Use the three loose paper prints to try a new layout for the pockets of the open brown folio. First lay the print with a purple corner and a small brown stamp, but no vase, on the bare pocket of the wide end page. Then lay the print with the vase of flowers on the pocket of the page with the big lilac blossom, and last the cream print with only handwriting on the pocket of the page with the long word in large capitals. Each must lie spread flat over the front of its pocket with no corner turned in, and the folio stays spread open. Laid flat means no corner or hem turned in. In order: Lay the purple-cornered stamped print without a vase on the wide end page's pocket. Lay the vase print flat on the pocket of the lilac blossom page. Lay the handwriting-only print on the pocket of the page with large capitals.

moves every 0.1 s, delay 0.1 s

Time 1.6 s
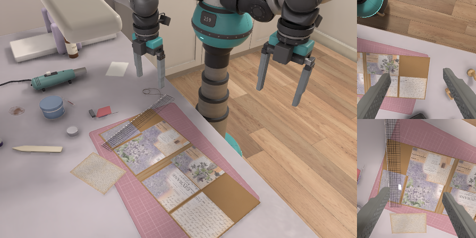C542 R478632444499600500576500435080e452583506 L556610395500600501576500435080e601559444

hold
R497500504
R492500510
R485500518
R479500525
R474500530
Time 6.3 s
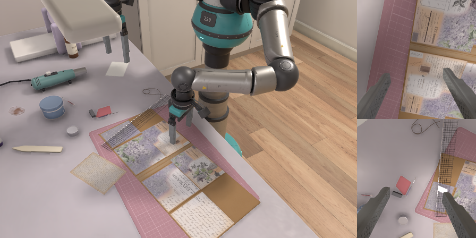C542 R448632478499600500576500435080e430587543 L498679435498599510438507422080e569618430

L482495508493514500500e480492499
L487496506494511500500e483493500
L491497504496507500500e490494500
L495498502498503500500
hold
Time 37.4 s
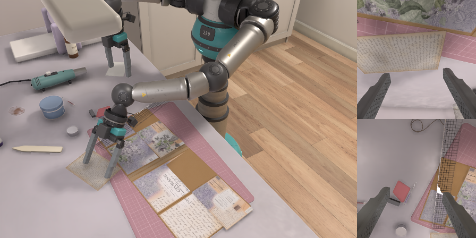C542 R448646478499600500576500435080e430600543 L437681398463579450581501441080e524630446

L501506499
L501509500499501498500
L502511500498501498500
L502510499
L501508499
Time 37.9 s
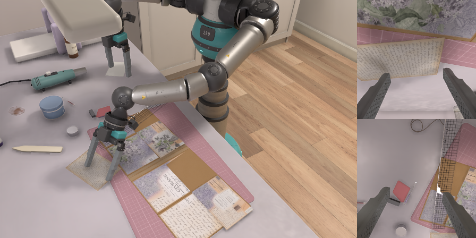C542 R448646478499600500576500435080e430600543 L437685398464579450581498441080e523631447

L500506500500500499500
L500504501
hold
hold
L503504498500500499484
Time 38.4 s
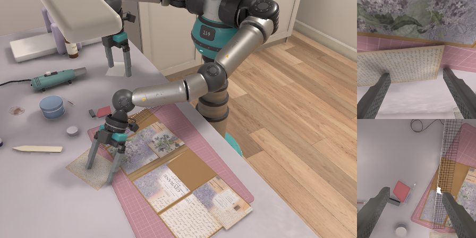C542 R448646479499600500576500435080e430600543 L437686398465579449581498441080e523632448

L506504496500500499471
L508504495
L508504495
hold
L503504499500500498497
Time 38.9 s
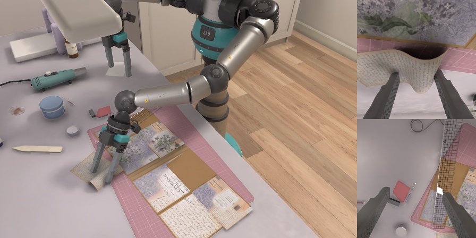C542 R448646479499600500576500435080e430600543 L439686396465578449580498440051e525632446

hold
hold
L501503500
hold
L499502502
L496500504500499499496
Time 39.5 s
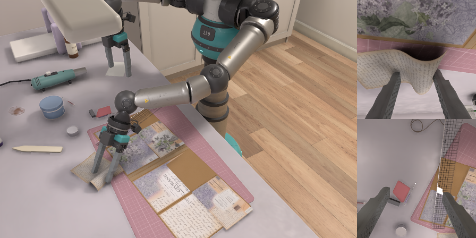C542 R448646479499600500576500435080e430600543 L440686396465579449580497440048e525632446

L494499505
L493497505
L492493505
L492490506500500500497
L490487508500501501500
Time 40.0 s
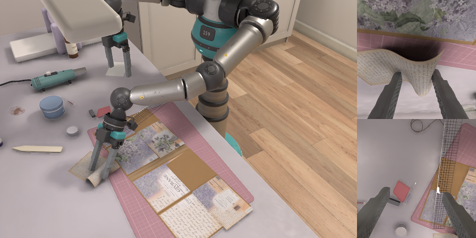C542 R448646478499600500576500435080e430600543 L436685399466579449581496441044e521631449

L489483508
L488477509501500501500
L488473508
L491473506
L494475505
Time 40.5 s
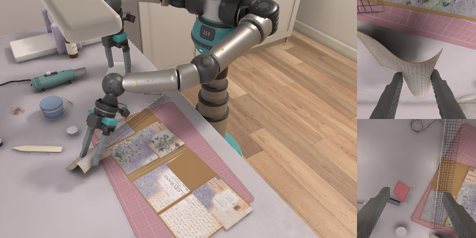C542 R448646478499600500576500435080e430600543 L430674403465579449580498441041e517625451

L497484503
hold
hold
L500500499500500501500
hold
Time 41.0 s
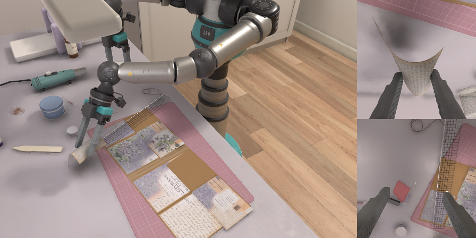C542 R448646478499600500576500435080e430600543 L429667405465579450580498441041e515622451

hold
L508500501500501500500
L518500501500502500500e524507478
L530499500500503499500
L537498501500504499500
